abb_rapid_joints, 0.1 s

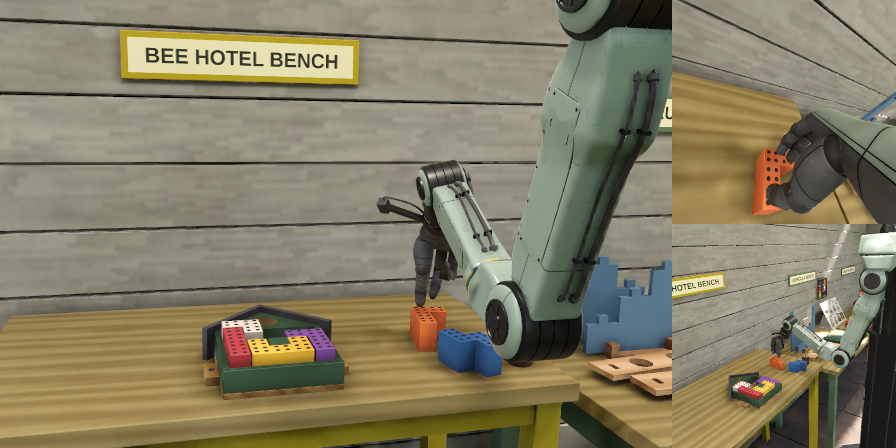R joints 70 13 106 -15 -85 32, 249 -548 104, 11 -3 -99, -23 -97 0, 46, tips 20 24 149, 31 89 150, 8 88 150, -13 48 80. Torso joints 707. Base. Camera 283 715 460, 11 -98 -18, -99 -11 2
MoveAbsJ [70.0,13.1,106.5,-14.5,-84.8,32.1], vmax, fine, tool0;
g_MoveTo 45.8;
Set_thumb [19.5,23.7,148.7];
Set_index [30.6,88.7,150.1];
Set_middle [7.9,88.3,150.2];
Set_ring [-13.4,48.4,79.6];
Set_torso [707.2];
Set_base [0.0,0.0,0.0];

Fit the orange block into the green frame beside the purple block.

MoveAbsJ [72.7,12.9,106.8,-7.6,-82.8,22.0], vmax, fine, tool0;
g_MoveTo 45.6;
Set_thumb [19.6,23.3,148.7];
Set_index [30.6,88.4,150.1];
Set_middle [7.8,87.5,150.2];
Set_ring [-13.4,48.3,79.8];
